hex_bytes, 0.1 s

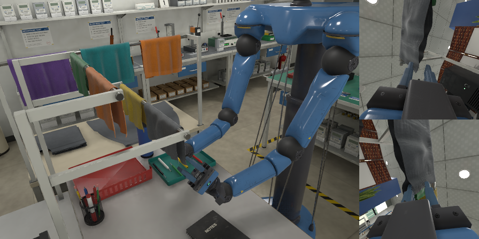R -111 463 849, -45 -76 -46, 67 -63 39, 30. L -6 510 685, -59 -77 -25, -66 64 -39, 31. Base. Camera 834, -2 45 89, 100 5 0

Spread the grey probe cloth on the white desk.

800800800800800800AF17FE7F780F7E58017FEAB5800800800
